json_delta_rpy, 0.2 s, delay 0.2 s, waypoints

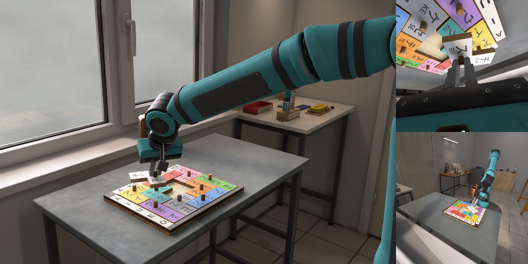R 702 64 102, 47 -20 -86, 39 92 0, 11. Camera -62 665 534, 67 -67 -31, -71 -71 1

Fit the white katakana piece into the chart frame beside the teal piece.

{"arm": {"position": {"x": -6.4, "y": -37.5, "z": -6.3}, "rotation": {"roll": -0.2, "pitch": 0.3, "yaw": -27.7}, "grip": 0.00}}
